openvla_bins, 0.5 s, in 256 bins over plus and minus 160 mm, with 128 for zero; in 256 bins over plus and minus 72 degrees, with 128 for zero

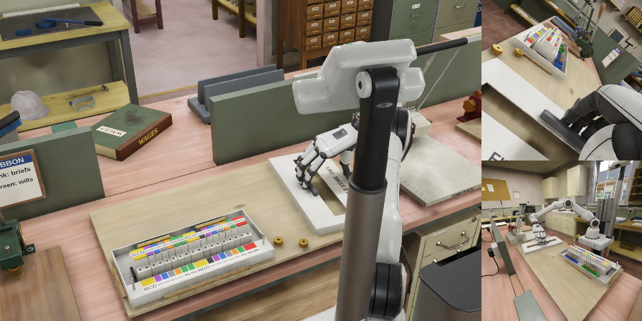R 265 68 1660, -17 84 52, -94 2 -35, 136, tips 22 -30 166, 30 136 179, 6 136 178, -18 136 172, -39 135 152. Base. Camera 1009, -3 -84 -53

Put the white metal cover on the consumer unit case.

128 128 128 128 128 128 235 126 123 127 128 130 128 128 128 128 128 128 128 128 128 128 128 128 128
